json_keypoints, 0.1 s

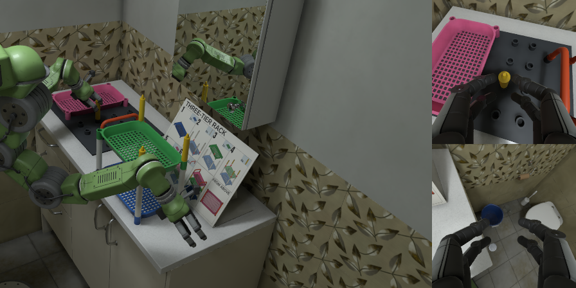R 345 -616 140, 33 -52 -79, -59 -77 26, 49, tips 19 -32 146, 18 33 147, -18 32 147, -18 -33 147. L 644 209 105, 59 2 -80, 2 -100 0, 25, tips 19 21 147, 18 -20 146, -18 -21 146, -18 21 146. Base. Camera -521 -1215 1142, 70 47 -54, 62 -77 14
{"right": {"points": [306.1, -553.9, 234.8, 365.3, -589.9, 131.0, 325.1, -642.5, 149.0], "thumb": [18.6, -32.0, 146.1], "index": [18.4, 32.6, 146.6], "middle": [-18.4, 32.4, 146.6], "ring": [-18.4, -32.6, 146.5]}, "left": {"points": [572.3, 206.6, 201.1, 644.2, 186.3, 104.5, 643.1, 231.1, 104.7], "thumb": [18.8, 20.7, 146.6], "index": [18.4, -20.2, 146.5], "middle": [-18.4, -21.2, 146.1], "ring": [-18.4, 20.9, 146.3]}, "base": [0.0, 0.0, 0.000]}

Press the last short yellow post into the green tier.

{"right": {"points": [305.7, -553.6, 235.0, 365.1, -589.5, 131.2, 324.7, -642.5, 149.3], "thumb": [18.6, -32.2, 146.1], "index": [18.4, 32.5, 146.7], "middle": [-18.4, 32.3, 146.6], "ring": [-18.4, -32.5, 146.5]}, "left": {"points": [574.0, 206.5, 191.2, 646.0, 190.5, 94.9, 645.2, 226.7, 95.0], "thumb": [18.8, 15.7, 146.6], "index": [18.4, -15.2, 146.5], "middle": [-18.4, -18.1, 146.1], "ring": [-18.4, 16.9, 146.3]}, "base": [-0.1, -0.1, 0.000]}
